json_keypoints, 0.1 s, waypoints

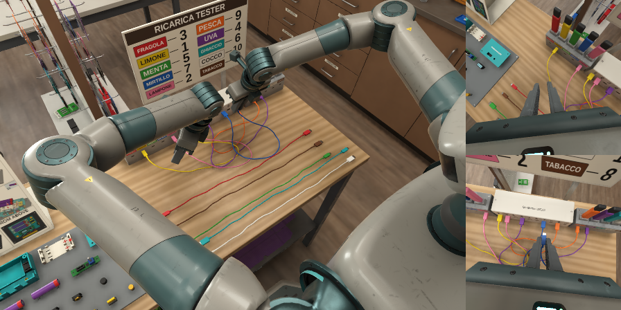R 705 -132 131, 39 0 -92, 1 -100 0, 11. L 630 138 138, 27 28 -92, 74 -67 1, 21. Base. Camera 89 318 876, 49 -35 -80, -57 -82 1
{"right": {"points": [658.4, -132.6, 241.7, 704.9, -116.7, 131.2, 705.3, -147.8, 131.2]}, "left": {"points": [598.2, 103.9, 248.3, 645.2, 124.3, 137.9, 615.0, 151.5, 137.5]}, "base": [0.0, 0.0, 0.000]}

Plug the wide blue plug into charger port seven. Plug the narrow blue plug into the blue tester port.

{"right": {"points": [657.2, -54.4, 239.5, 704.2, -43.3, 129.2, 704.4, -63.6, 129.1]}, "left": {"points": [571.3, 168.0, 249.2, 612.5, 198.1, 138.7, 577.4, 218.7, 138.7]}, "base": [0.0, 0.3, 0.001]}
